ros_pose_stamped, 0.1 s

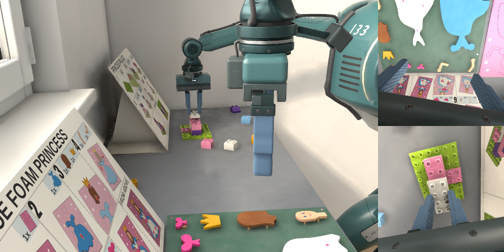R 531 -402 74, 0 0 -100, 96 28 0, 25. L 287 384 269, 0 0 -100, 0 100 0, 110. Base. Camera 281 865 461, 20 -93 -32, -98 -19 -4
right_pose: {position: {x: 0.5310, y: -0.4018, z: 0.0745}, orientation: {x: -0.600, y: -0.800, z: 0.002, w: 0.000}}
right_gripper: {position: 0.0247}
left_pose: {position: {x: 0.2870, y: 0.3835, z: 0.2689}, orientation: {x: 0.000, y: -1.000, z: 0.000, w: 0.000}}
left_gripper: {position: 0.1100}
base: {forward: 0.0000, left: 0.0000, turn_left: 0.000}

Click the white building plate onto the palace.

right_pose: {position: {x: 0.5311, y: -0.4018, z: 0.0715}, orientation: {x: -0.600, y: -0.800, z: 0.002, w: 0.000}}
right_gripper: {position: 0.0000}
base: {forward: -0.0001, left: -0.0002, turn_left: 0.000}
